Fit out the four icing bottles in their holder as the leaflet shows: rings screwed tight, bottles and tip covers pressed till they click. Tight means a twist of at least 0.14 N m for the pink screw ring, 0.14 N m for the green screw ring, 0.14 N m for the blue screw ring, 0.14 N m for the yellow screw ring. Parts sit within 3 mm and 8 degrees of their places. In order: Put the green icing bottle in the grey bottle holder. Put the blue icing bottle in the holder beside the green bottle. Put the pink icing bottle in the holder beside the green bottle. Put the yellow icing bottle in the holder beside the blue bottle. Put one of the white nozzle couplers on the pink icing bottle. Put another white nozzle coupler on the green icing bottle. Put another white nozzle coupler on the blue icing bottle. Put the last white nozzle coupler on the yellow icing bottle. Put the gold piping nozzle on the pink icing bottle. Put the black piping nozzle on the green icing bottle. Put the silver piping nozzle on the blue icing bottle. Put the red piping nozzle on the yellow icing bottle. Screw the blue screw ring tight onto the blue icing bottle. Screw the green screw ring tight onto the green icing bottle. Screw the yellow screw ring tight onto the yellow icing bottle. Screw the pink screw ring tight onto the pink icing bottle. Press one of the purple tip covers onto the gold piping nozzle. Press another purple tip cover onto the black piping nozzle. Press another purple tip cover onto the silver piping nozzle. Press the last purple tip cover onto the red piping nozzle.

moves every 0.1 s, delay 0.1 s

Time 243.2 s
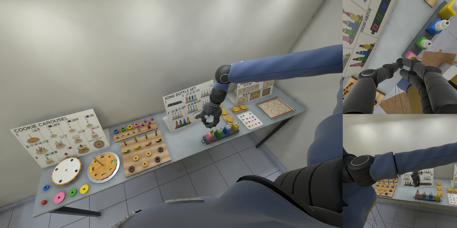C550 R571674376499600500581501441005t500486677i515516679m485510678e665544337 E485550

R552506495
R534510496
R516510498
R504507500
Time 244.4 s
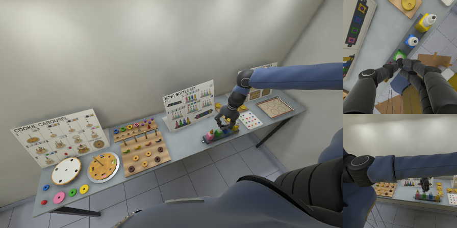C550 R586679375500600500581500441005t500486677i515516679m485510678e674547325 E485550

hold
R500506500
R500512501
R500513501e491501513
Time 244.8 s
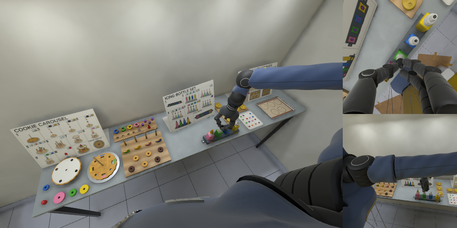C550 R586681375500600500581500441005t500486677i515516679m485510678e673548327 E485550

R500510500
R500505499
hold
hold
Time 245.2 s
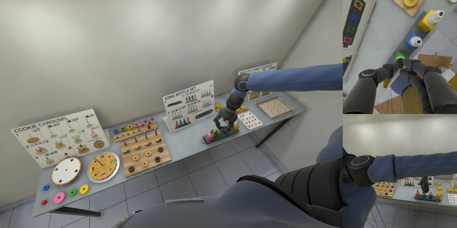C550 R586684375500600500581500441005t500486677i515516679m485510678e673548327 E485550

Rt500501499i500498499
Rt500500499i500499500
Rt500498500i500502500m500502500
Rt500497500i500503500m500503500
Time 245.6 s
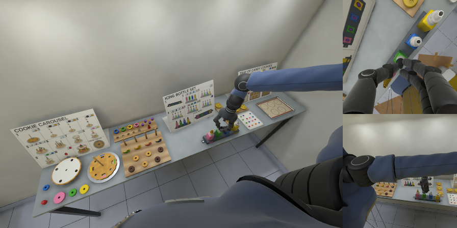C550 R586684375500600500581500441006t500485677i515516679m485510678e673548328 E485550

Rt500496500i500505500m500505500
Rt500495500i500505500m500506500
Ri500501499m500505500
Rt500499499
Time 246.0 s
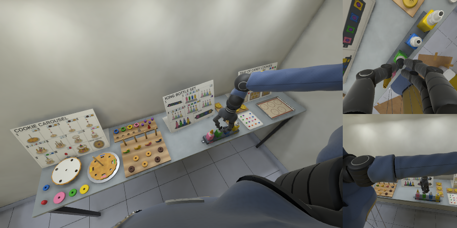C550 R586684375500600500581500441016t500480677i515521679m485516677e673548327 E485550

Ri500498499m500502500
hold
hold
R500490499
R498481498i500499500
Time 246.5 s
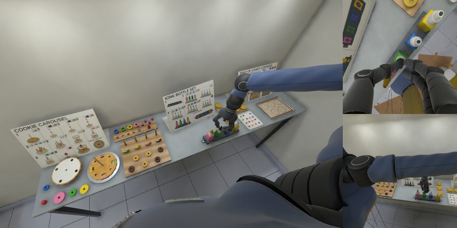C550 R586682375500600500581500441016t500480676i515519678m485518678e673547327 E485550

R493476499t500499500i500499500m500501500
R485477499t500501500
R466480501m500500501
R449484503t500501500e464491546
